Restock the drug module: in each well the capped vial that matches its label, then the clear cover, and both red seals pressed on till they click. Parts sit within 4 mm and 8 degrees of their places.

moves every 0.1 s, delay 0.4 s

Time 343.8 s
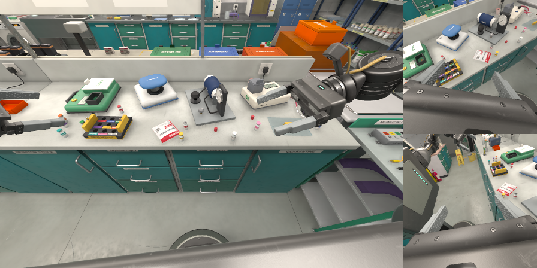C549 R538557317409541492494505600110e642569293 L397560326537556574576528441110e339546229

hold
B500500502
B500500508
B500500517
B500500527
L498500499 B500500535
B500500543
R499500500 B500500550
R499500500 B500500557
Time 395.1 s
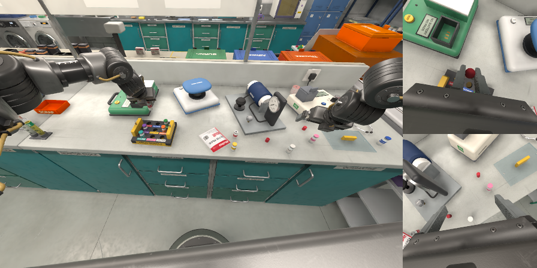C549 R613601355524580555591500459110e646536287 L430609397492582557599500515021e396536316

L499523499
L499516499
L500508500
L500505499
hold
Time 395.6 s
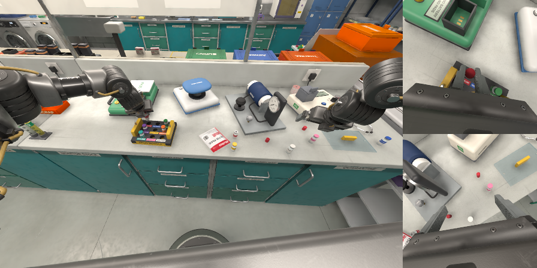C549 R613602354524580555591500459110e646536286 L426620392487582556598500522021e391542315

hold
L500500500
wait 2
L500501500
L500503500
L500506500
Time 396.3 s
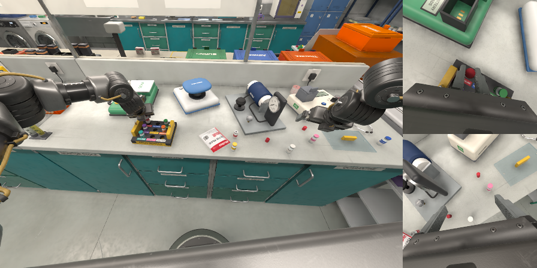C549 R613602354524580555591500459110e646536286 L426625392487582556598500522021e391546315

L500507500
L500507500
L500506499
L500506499
L500506499
L500506500
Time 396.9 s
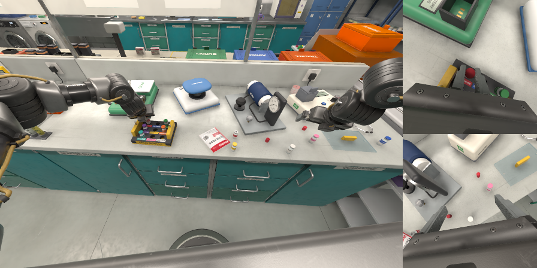C549 R613602354524580555591500459110e646536286 L426627392487582556598500521021e391547315

L500506500
L500506500
L500506500500499500510
L500504500500499500505
hold
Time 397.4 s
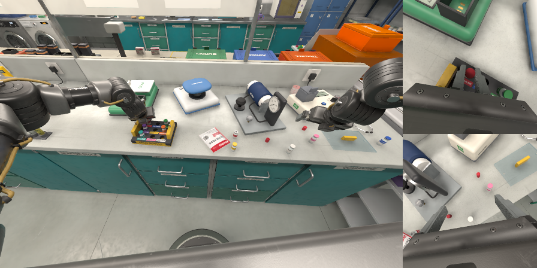C549 R613602354524580555591500459110e646536286 L426630392487582556598500521021e392549315

hold
hold
hold
hold
hold
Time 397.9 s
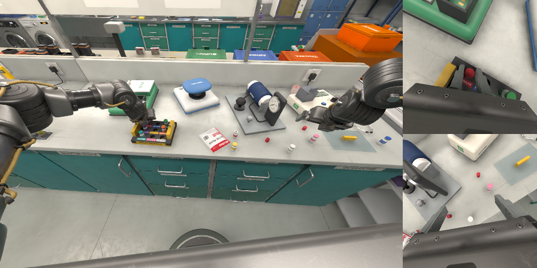C549 R613602354524580555591500459110e646536286 L426632392487582556597500522026e392550316

L500490500
L500479500
L502463500501501500500
L505456499500502500516e498470496
L512461498500504500500e502472498
L521473497500506500500
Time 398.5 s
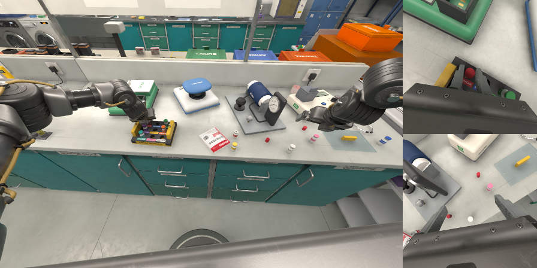C549 R613602354524580555591500459110e646536286 L426631392487582556597500522026e392550315

L535488495500510500500
L546495494501514499500
L556500491501517499500
L560500489501518499500
L563500487501519500500
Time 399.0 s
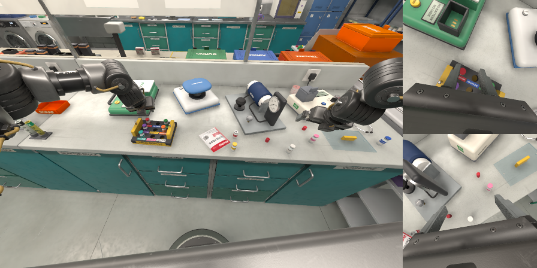C549 R613601355524580555591500459110e646536287 L431615391490582557599500516042e392539315

L564500485501520499500
L562500484501520499500e523499508
L562500482501520499500
L561499481501520500500
L561500478501520499500
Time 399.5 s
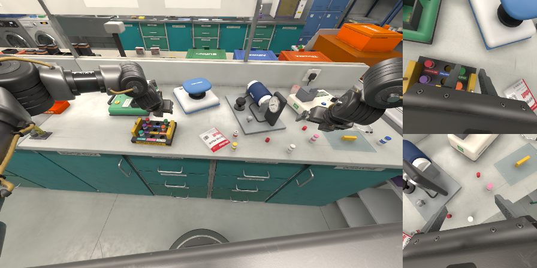C549 R613601354524580555591500459110e646536286 L455614387506581559600499492042e400539318

L561499477501520499500
L560500476501520499500
L559499475501520499500
L557500473501519499500e531501505
L556500471501519499500
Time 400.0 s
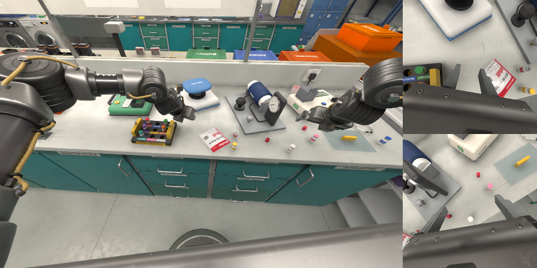C549 R613601354524580555591500459110e646536286 L484614379524580555592499460042e411539322

L557500470501519499500
L556500469501520499500
L554500468501519500500
L547501470501517500500
L538503475500514500500
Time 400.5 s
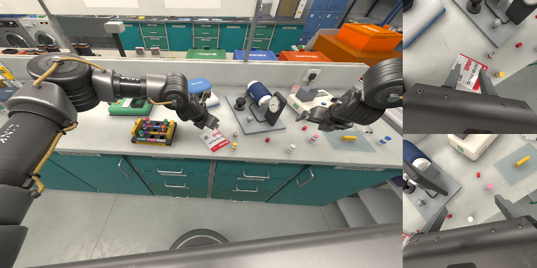C549 R613602354524580555591500459110e646536286 L514614365543579545573499431042e425540324

L526512482500510499500
L516519489500506499500
L507521494
L503516498
L501511499
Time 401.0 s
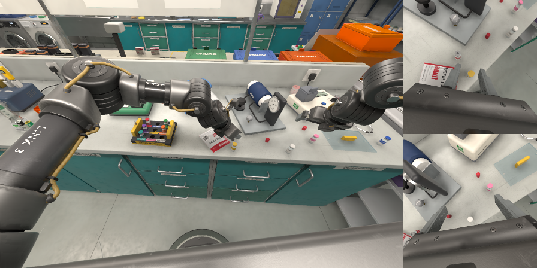C549 R613602354524580555591500459110e646536286 L537615352553578532551500414042e439542325

L500506500
hold
hold
hold
L499507502500500500492
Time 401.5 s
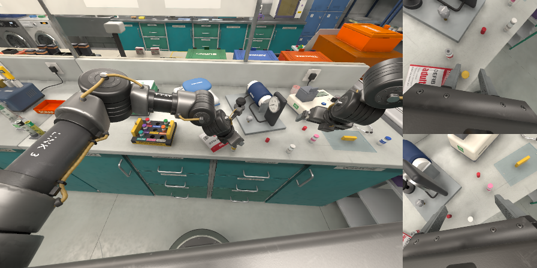C549 R613602354524580555591500459110e646536286 L540623350555578530548500412042e443549325

L498515504
L498521504
L498522503
L499520501
L500516500
L500510499
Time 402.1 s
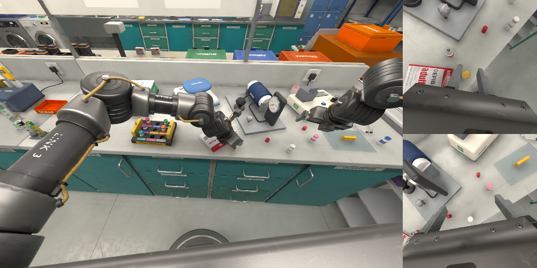C549 R613602354524580555591500459110e646536286 L540626350555578530548500412034e443551325

hold
hold
L499500500500500500481
hold
L500500500
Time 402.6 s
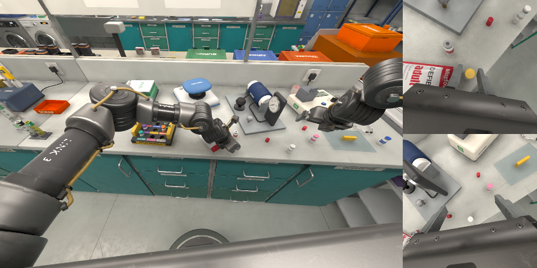C549 R613602354524580555591500459110e646536286 L540634351555578530548500412034e443557324

hold
hold
hold
L500500500500500500493
L500500500500500500504
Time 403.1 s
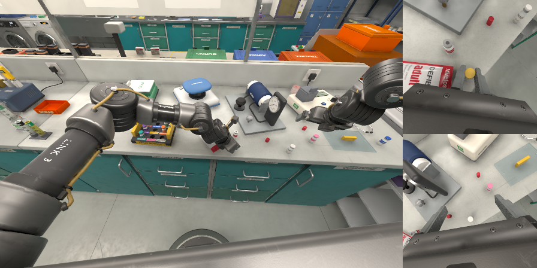C549 R613602354524580555591500459110e646536286 L539635351555578530548500412021e443557324

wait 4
L500489500e499489501
L499477500e498479502
L498459500
L496449499500499500500
L488446501500497500500
L478453502500494500500
L464470503500491500500
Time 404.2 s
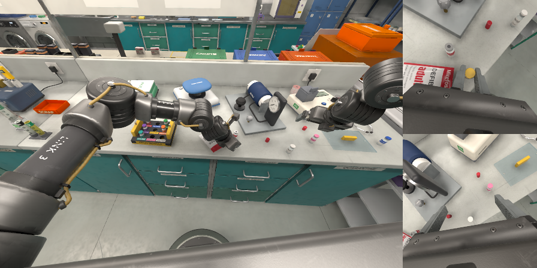C549 R613602354524580555591500459110e646536286 L539629351555578530548500412021e443554324

L453484503500488500500
L443496505500485500500
L438499506500483500500e458492496
L435500507500482500500e458492494
L435500508500482500500e459491492
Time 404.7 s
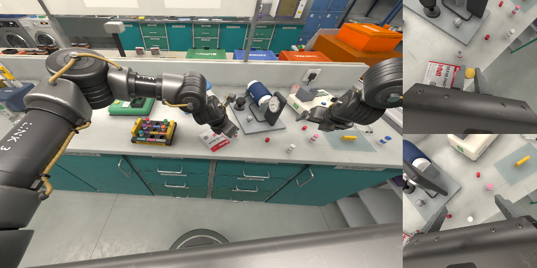C549 R613601355524580555591500459110e646536286 L530609352552578535556500417021e435538324

L434500509499482501500
L435500511499481501500
L434500513500481501500
L435501515500481500500
L435500517500481500500e464496485
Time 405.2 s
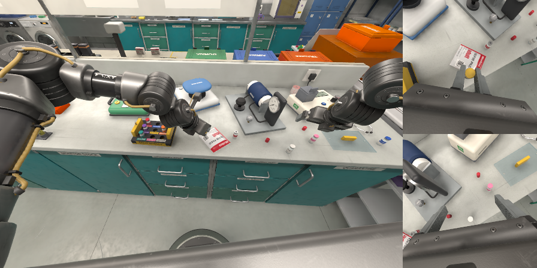C549 R613602354524580555591500459110e646536286 L500609355541577548576500435021e415535322

L435500519500481500500e468496485
L437500522500481500500
L439500526500481500500
L443500530500481501500
L450500531500483501500
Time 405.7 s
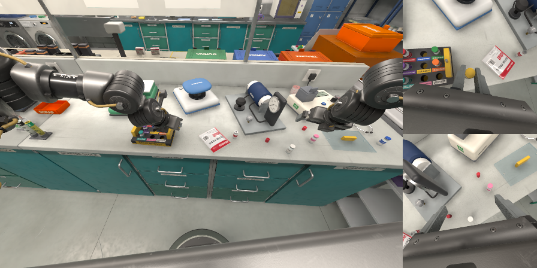C549 R613602354524580555591500459110e646536286 L473609361526578557591500459021e396533316

L462502527500487501500
L475506520500491500500
L486516513501494500500
L492525507e500516503
L497531503e502517504
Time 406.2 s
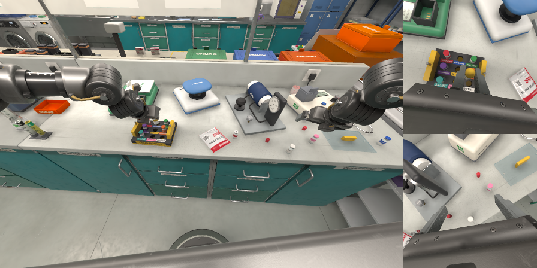C549 R613602354524580555591500459110e646536286 L443609374506578562599500490021e385533310

L498532501500500500500e501520504
L500526500e501517503
L500519500
L500511500
L500506499
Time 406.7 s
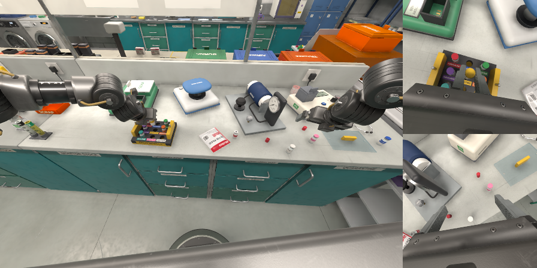C549 R613602354524580555591500459110e646536286 L438618379502578563600500497021e384539310

hold
hold
L500500500
hold
hold
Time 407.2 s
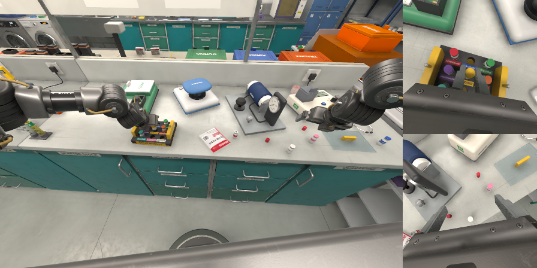C549 R613602354524580555591500459110e646536286 L437626379502578563600500497021e385545311

L500501500
L500503500
L500505500
L500506500
L500507500
L500507500
L500506500
L500506500
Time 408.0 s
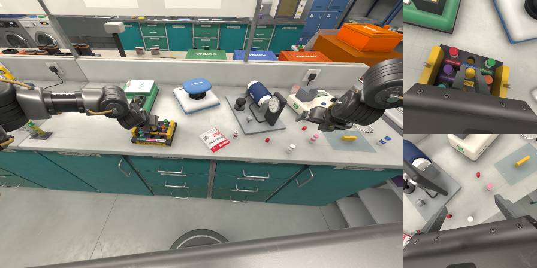C549 R613602354524580555591500459110e646536286 L437626379502578563600500497021e385546311

L500506500
L500507499
L500507499
L500506499500500500510
L500504500500500500505
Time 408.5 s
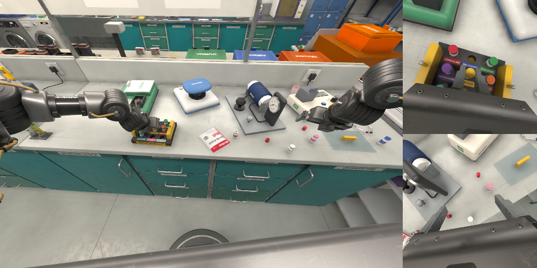C549 R613602354524580555591500459110e646536286 L437630379502578563600500497021e385548312

hold
hold
hold
hold
R511501500500502499500e504499493 L500490500
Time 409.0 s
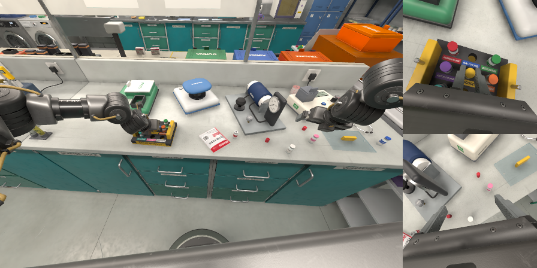C549 R613602354524580555591500459110e646536286 L438633379502578563600500497025e385550312

R523502501501503499460e508501484 L499480500
R541504502501505499460 L497465499500499500500
R554505502501507499460 L493457496500498500500
R563507502501509499460 L482455493500495500500
R565507502502509499460 L470464488499493500500e482472484
R565506502502509499462 L457476484499491500500e475480479
R564505502502509499500 L448484480499489500500e471485475
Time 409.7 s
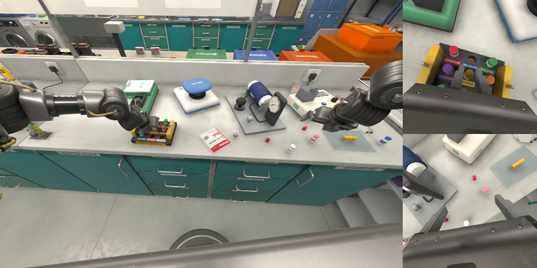C549 R621602355527579555590500456109e649537281 L437627379502578563600500497026e385546311

R565506502502509498500 L443488478499488500500
R565506503502508498500 L444489477499488500500
R566507503501509498500 L444490477499488500500
R566506503501509499500 L444490478499488500500
R565506503502509498500 L444490478499488500500e473496467
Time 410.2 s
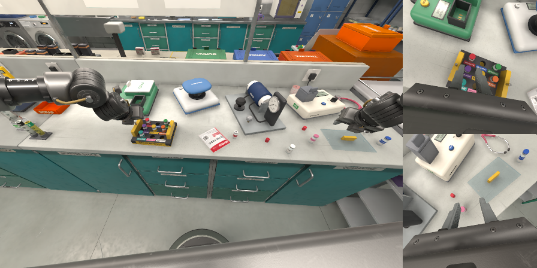C549 R650606356535578551583500444042e654546267 L422611373495578562600500509026e375535303

R565506503502509498500 L444489478499488500500e475495466
R564506503502509498500 L447489478499488500500e478495467
R565506503502508499500 L451490480499489500500
R565506503502508498500 L462493484499492500500
R564506503502508498500 L473495489499494500500
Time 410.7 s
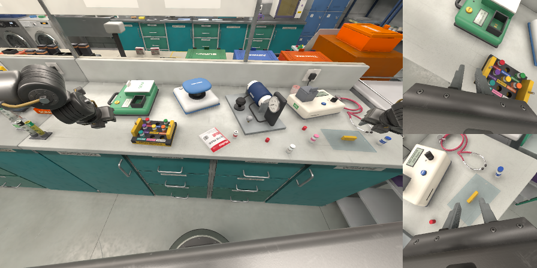C549 R681609358544577547574499433042e655549264 L396606363483579559596500528026e360533287

R555508504501508498500 L486497495
R546511504501507499500
R534516504501505499500
R524520503501503499500
R514520502
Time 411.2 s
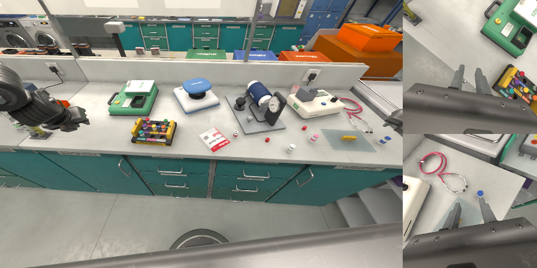C549 R712612359551575542564500423042e653548273 L375602354475580555591500542026e351532274

R506518501
R502512501
R500507501
hold
hold
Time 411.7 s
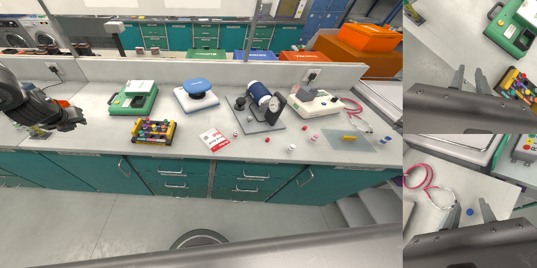C549 R728620359555573539558500419042e646554290 L374601354474580554590500543026e351532273

hold
R496506503500501500492
R492513505
R492520506500500500500
R496522503
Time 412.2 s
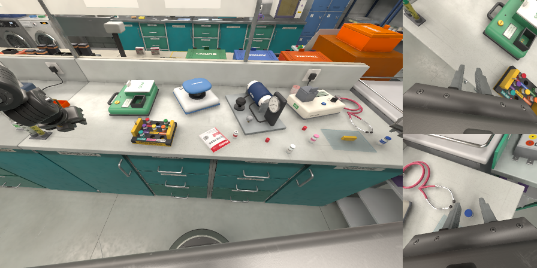C549 R729623360556573539558500419042e644557292 L374602354474580554590500543026e351532274

R499521501
R500518500 L500500500
R499511500
R500505500
hold
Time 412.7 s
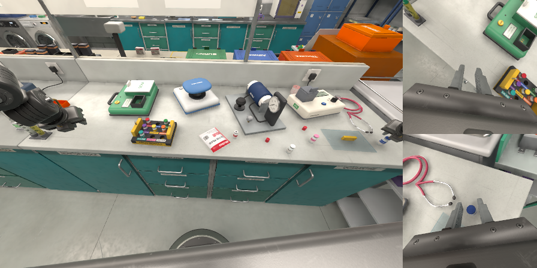C549 R726630361556573539558500418034e643561293 L374602354474580554590500543026e351532273

R500500500500500500481
hold
hold
hold
hold
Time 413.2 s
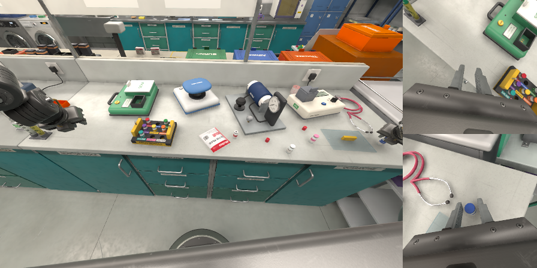C549 R726634361556573539558500418034e641566295 L374602354474580554590500543026e351532274

R500500500500500500493
R500500500500500500504
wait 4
R500489499
R499477500
R498459500
R492449500500499500500
R481447501500497500500
R468456503500494500500e518468463
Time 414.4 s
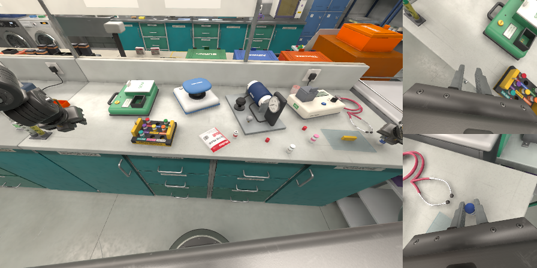C549 R726634361556573539558500418020e641565295 L374602354474580554590500543026e351532274

R454470506500491500500
R443483508500489500500
R437494509500488501500
R435498509500488501500
R434500509500488501500
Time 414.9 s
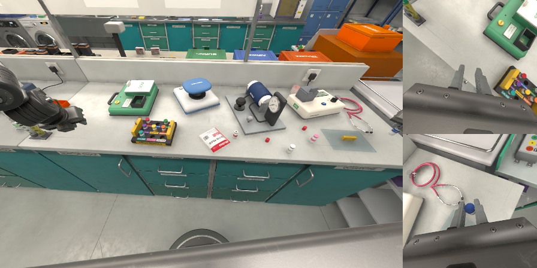C549 R722615362555573540559500420020e649549283 L374602354474580554590500543026e351532274

R433501509500487500500
R433502509500487500500
R433502508500486501500
R433502508500486501500
R434501508499486501500
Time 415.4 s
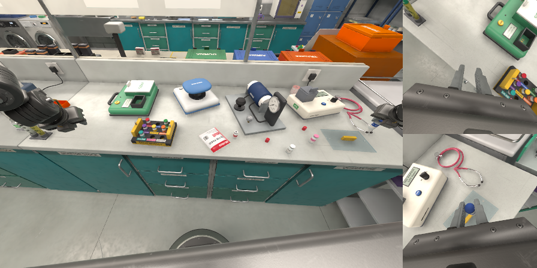C549 R692608366546573550574500433020e654548270 L374602354474580554590500543026e351532274

R433501509499486501500e495493513
R433501509499486501500e494490516
R433501508500486501500
R433501508500485500500
R433501507500485500500
